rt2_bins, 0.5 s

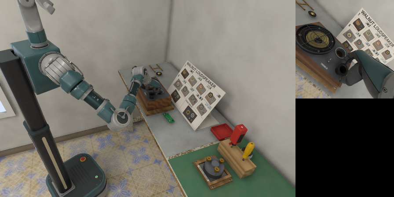R 563 -262 135, -1 1 -100, 98 -22 -1, 40, tips 15 17 124, 24 72 125, 7 72 126, -10 42 57, -22 41 53. Base. Camera -180 -970 898, 55 56 -62, 73 -68 3

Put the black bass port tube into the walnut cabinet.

0 128 128 114 128 128 128 186 128 128 128 128 128 128 128 128 128 128 128 128 128 128 128 128 128 128
